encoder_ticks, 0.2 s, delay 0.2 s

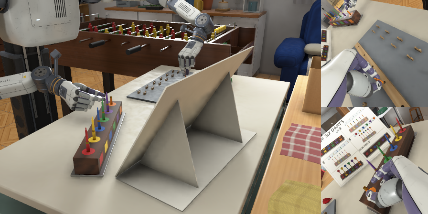R joints -16 25 -46 127 -58 -45 144, 400 -26 80, 62 73 -28, 76 -65 0, 8, tips 15 30 124, 15 64 126, 6 44 74, -10 40 66, -22 39 59. L joints 77 80 -99 88 128 -69 -99, 421 427 60, -1 1 -100, 5 100 1, 0, tips 15 -37 124, 16 -53 126, 7 -44 68, -10 -40 60, -21 -39 55. Torso joints 658. Base. Camera 1148 -628 448, -58 71 -40, 77 63 0
1867,2328,1522,3498,1390,1534,3686,8,15,30,124,15,64,126,6,44,74,-10,40,66,-22,39,59,2919,2954,924,3050,3499,1259,923,0,15,-37,124,16,-53,126,7,-44,68,-10,-40,60,-21,-39,55,658,0,0,2048

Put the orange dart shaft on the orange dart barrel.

1867,2328,1522,3497,1390,1534,3685,8,15,30,124,16,63,126,6,43,74,-10,40,66,-21,39,59,2925,2959,931,3055,3496,1248,932,0,16,-43,122,18,-45,123,7,-45,64,-11,-42,58,-21,-40,52,658,0,0,2048
